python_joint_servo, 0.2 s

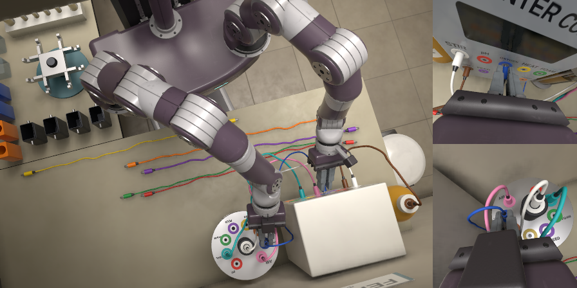R joints -33 49 3 94 93 -34 -49, 586 8 248, 67 -22 -71, -34 -94 -3, 12. L joints 19 25 45 98 -45 -41 -158, 521 235 199, 72 -25 -65, -19 -97 16, 12. Torso joints 794. Base. Camera 438 -78 1343, -13 6 -99, 41 91 0
right.servo_j([-0.578, 0.861, 0.052, 1.635, 1.617, -0.586, -0.862])
right.gripper.move(0.012)
left.servo_j([0.324, 0.439, 0.788, 1.718, -0.784, -0.721, -2.753])
left.gripper.move(0.012)
torso.move(0.794)
base.move(0.000, 0.000, 0.000)

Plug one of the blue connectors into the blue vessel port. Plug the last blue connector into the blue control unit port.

right.servo_j([-0.563, 0.886, 0.048, 1.618, 1.639, -0.563, -0.891])
right.gripper.move(0.000)
left.servo_j([0.308, 0.462, 0.783, 1.681, -0.760, -0.724, -2.750])
left.gripper.move(0.000)
